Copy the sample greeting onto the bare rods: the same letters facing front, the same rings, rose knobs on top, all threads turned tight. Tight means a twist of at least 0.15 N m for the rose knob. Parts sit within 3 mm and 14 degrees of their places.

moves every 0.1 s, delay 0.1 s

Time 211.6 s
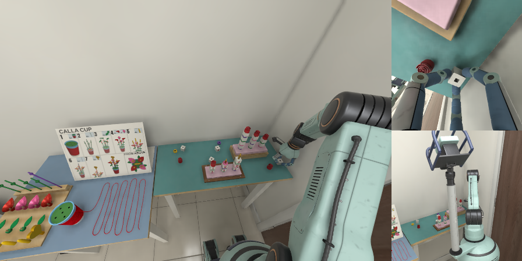C546 R624668351500600501599500512026t500480645i519510646m481510646e587545303

R475469475500485500500
R467469473499481500500
R461471476499478500500
R458473478500477501500
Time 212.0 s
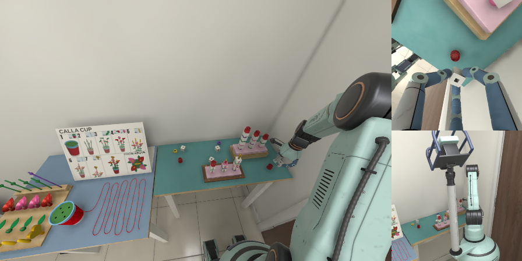C546 R612655340501600501594499535026t500480645i519510646m481510646e578531294

R455475481499476501500
R454475484499475500500
R453477487499474500500
R452478489499474501500
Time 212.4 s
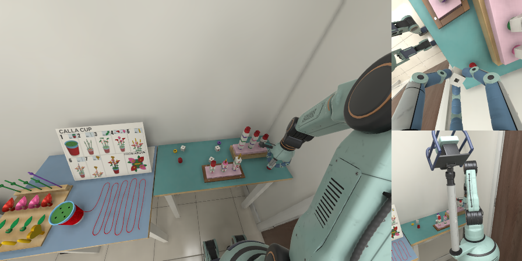C546 R593644333501600502575498566026t500480645i519510646m481510646e565519282

R452479492499474501500
R451480495500474501500
R450481498500474501500
R449482502500474501500
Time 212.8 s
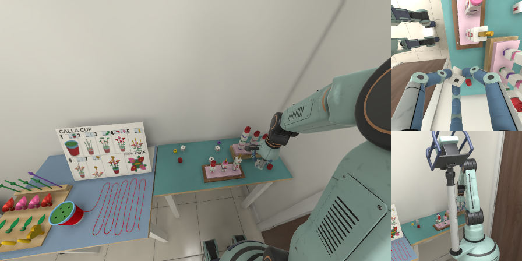C546 R572636329500600502544499590026t500480645i519510646m481510646e555513271

R449484506499474501500
R450486510499475501500m507499498
R453488514500476501500
R458491517500479501500t500501500
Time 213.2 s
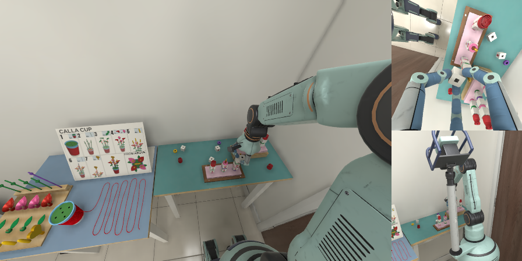C546 R550629332500600501507499600026t500480645i519510646m481510646e549511265

R470497517500485501500
R482502514500491501500
R492503508
hold
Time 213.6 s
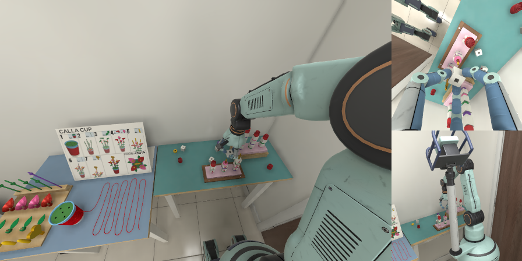C546 R539628338499600500487500599026t500480645i519510646m481510646e546512269

hold
hold
hold
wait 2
R500508500500502500500
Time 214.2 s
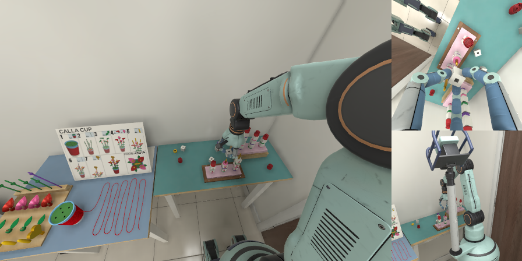C546 R538628339499600501487499599026t500480645i519510646m481510646e546513270

R500517500500503500500
R500520500
R500519500
R500516500
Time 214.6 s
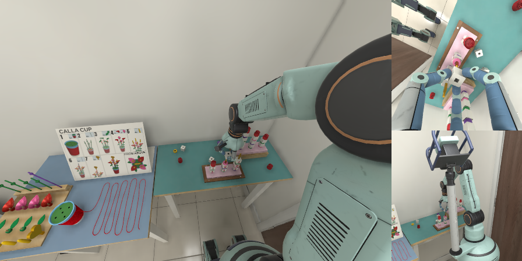C546 R538634339499600501490499599026t500480645i519510646m481510646e546514274

R500513500
R500514500
R500517500
R500517500
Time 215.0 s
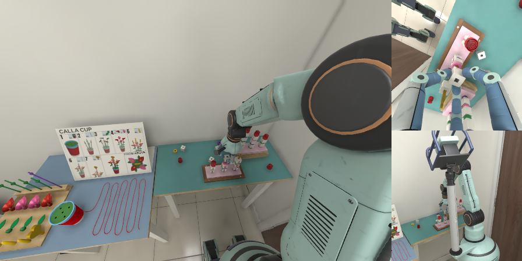C546 R538640339499600501490499599026t500480645i519510646m481510646e545516278

R500514500i495499498m505499498
R500508500i498500500m502500500
Rt500499500i501500500m499501500
Rt500496500i503501500m497502500
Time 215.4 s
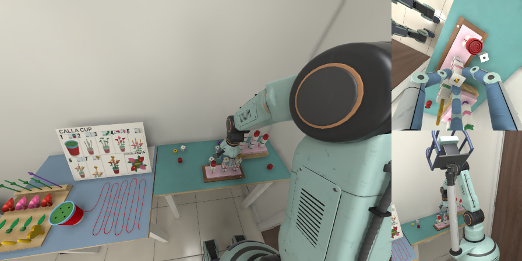C546 R538646339499600500490499599026t500480645i519510647m481510646e545518282

Rt500494500i504502499m495503499
Rt500494501i505504500m496503500
Rt500496501i503503500
Rt500497501
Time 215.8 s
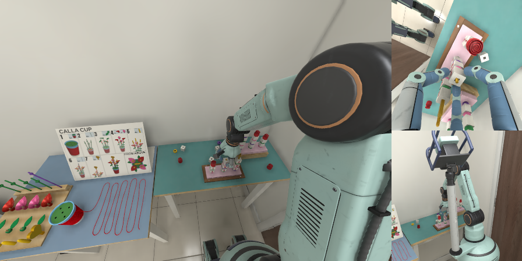C546 R538646339499600501490499599036t500475646i523512646m477513646e545518282

hold
hold
R500491500
R500482500500501500500
R497476500500502500500
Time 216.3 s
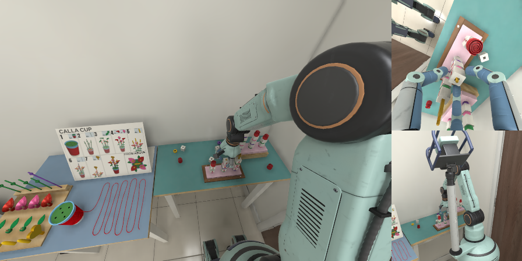C546 R538645339499600501490499599040t500472647i525514646m476514646e545518281

R493475502500503500500t500501500i499500500m501500500
R481484506500509499500
R469496509500515499500
R458508512500519500500
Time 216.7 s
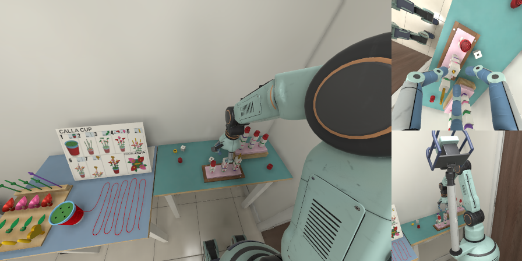C546 R534636340499600501497499600039t500473647i524514646m476514646e544515276

R452516514500522501500
R451521514500523501500
R451525513500524500500
R450527513500523500500
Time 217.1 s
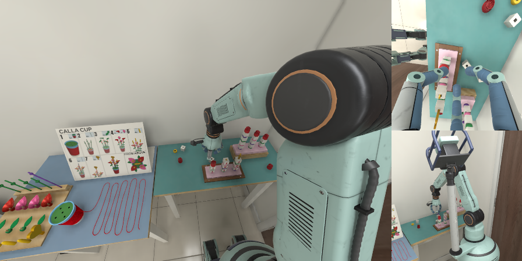C546 R515641345500600501528499596039t500473647i524514646m477514646e536521285

R452527514500522501500
R453528514501523501500
R454529513501523501500
R455529512501521501500
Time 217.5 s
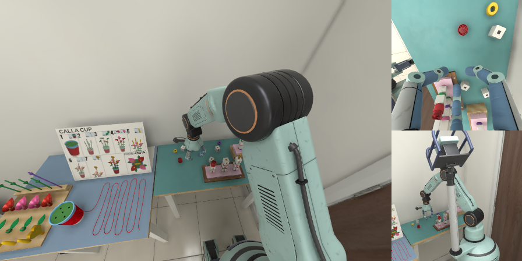C546 R494653351500600500559500581039t500473647i524514646m477514646e524532295

R460527511501518500500
R471520509500514500500
R481513506500509501500
R491506503501505501500
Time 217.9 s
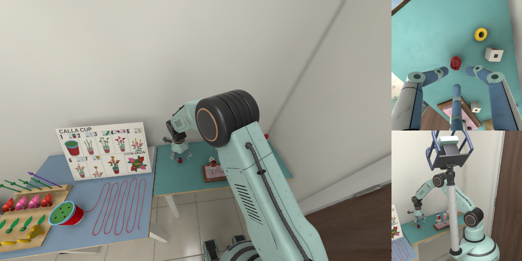C546 R477664356501600500579499562039t500473647i524514646m477514646e513545302

R498502500
hold
hold
R500500500
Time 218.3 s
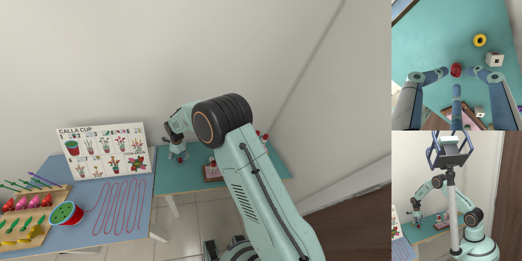C546 R475665357500600501582499558039t500473647i524514646m477514646e512546303

hold
hold
R500505500
R500510500500500501500
R500513500
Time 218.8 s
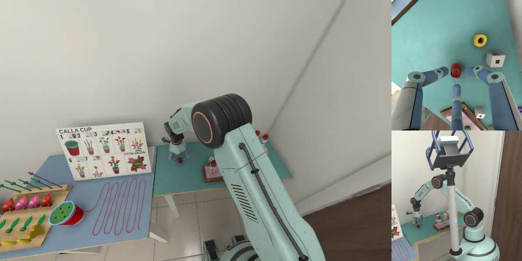C546 R475666357500600501581500558039t500473647i524514646m477514646e512547303

R500512500
R500508500
hold
hold
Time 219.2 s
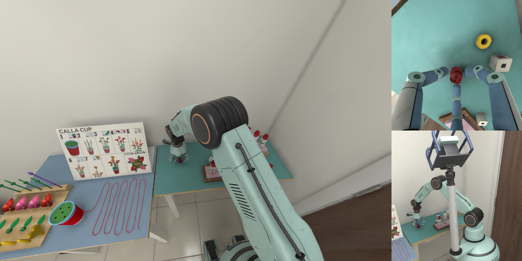C546 R475671357499600501581500558039t500473647i524514646m477514646e511549305

Rt500506500i495497500m505497500
Rt500512500i490494500m510494500
Rt500512500i490494500m510494500
Rt500503500i497498500m503498500
Rt500503498i495497497m505497497
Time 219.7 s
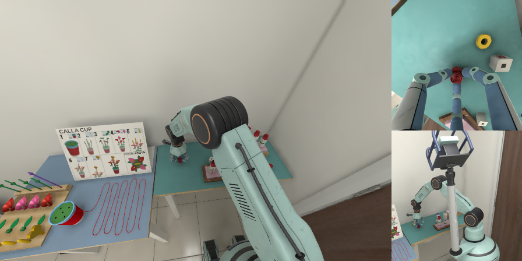C546 R475671357499600501581500558022t500482647i517510647m483510647e511549305

Rt500504497i494497496m506496496
Rt500506498i493496497m507496497
hold
hold
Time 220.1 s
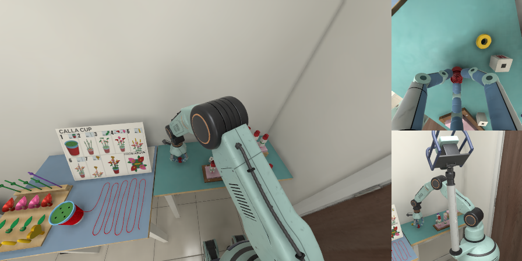C546 R475671357499600501581500558020t500483646i516509646m484509646e511549305

Rt500505498
Ri493497497
R500499500
R501493500500499500500
R503486499500496500500
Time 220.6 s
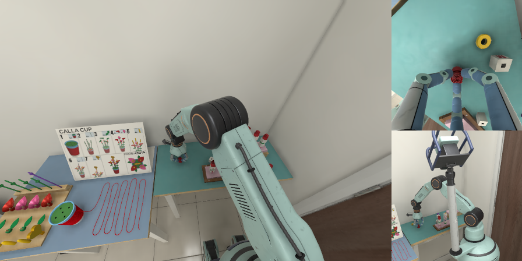C546 R475671357499600501581500558020t500483647i516509646m484509647e511549304

R508482497500485500500
R515480496500474500500
R521478495500465500500
R525478494499458499500
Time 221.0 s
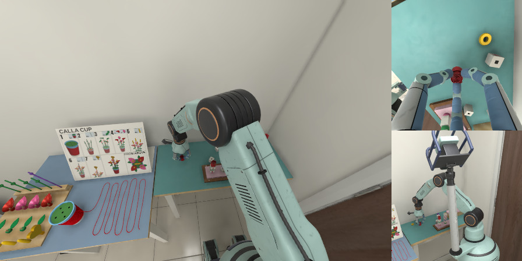C546 R480663355499600501562500579020t500483647i516509646m484509647e514543302

R526479493499455499500
R526480493500454500500
R526481493500454500500
R527481493500453500500
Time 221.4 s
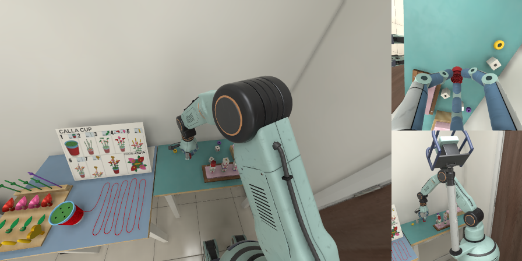C546 R489655353499600501508499600020t500483647i516509646m484509647e522534297

R527482493500453499500
R526483493500454499500
R526483493500453499500
R527483493499453500500
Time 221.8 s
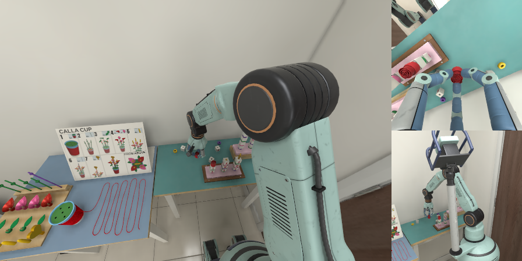C546 R502646349499600501436499576020t500483647i516509646m484509647e529527291

R527483492499453500500
R527484493500453499500
R526485493500454499500
R527484492500453499500m506495497
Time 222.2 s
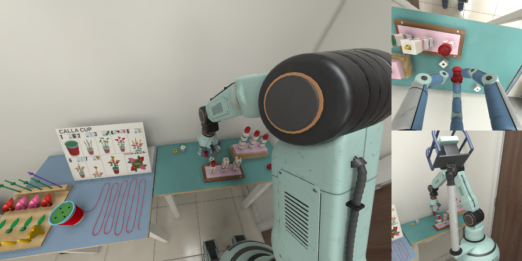C546 R513639346499600501403499525020t500483647i516509646m484509647e536521284

R526485493500454500500
R527485493500452500500
R527486493500452499500
R527487492500453499500
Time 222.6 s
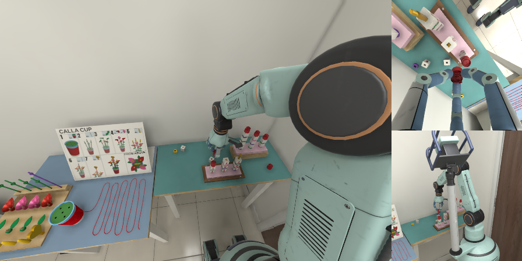C546 R526632343499600501414500448020t500483647i516509646m484509647e541516277

R525489493500455500500
R523491494500459500500
R518496496500469499500
R511500497500480499500
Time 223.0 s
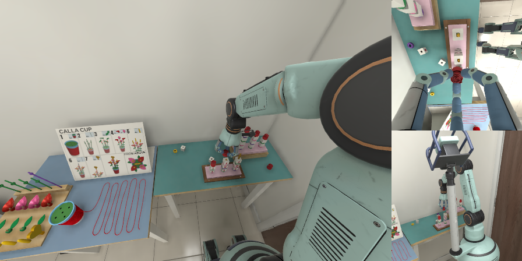C546 R536628340499600501462500408020t500483647i516509646m484509647e545513271

R505502498500490499500
hold
hold
hold
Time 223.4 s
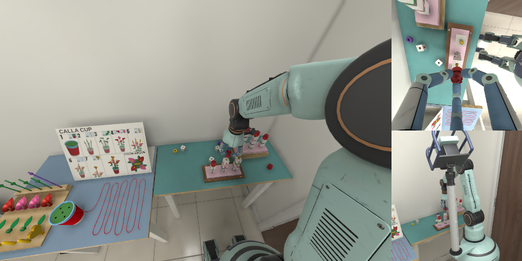C546 R539628339500600501474501403020t500483647i516509646m484509647e546513271

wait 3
R499506500
R498513500
R499516500
R500515500
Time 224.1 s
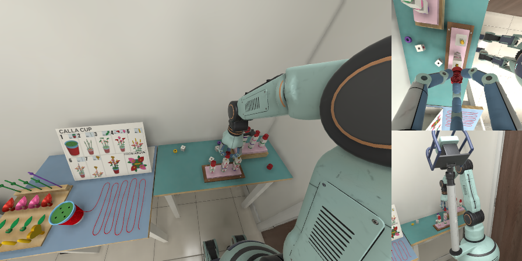C546 R538631339500600501474501403020t500483647i516509646m484509647e546513272

R500514500
R500513500
R500508500
hold
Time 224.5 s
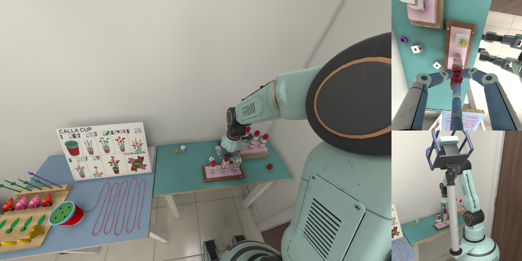C546 R538637339500600501474501403020t500483647i516509646m484509647e545515276

hold
R500502500500508501500
R500503500500518501500
R500502500500531500500
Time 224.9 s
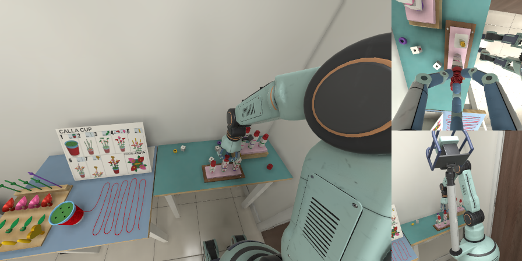C546 R538638339500600501469501405019t500483646i516509646m485509646e545515277

R500502500499544500500
R500502500499551500500
R501502500500555500500
R501502500500557500500
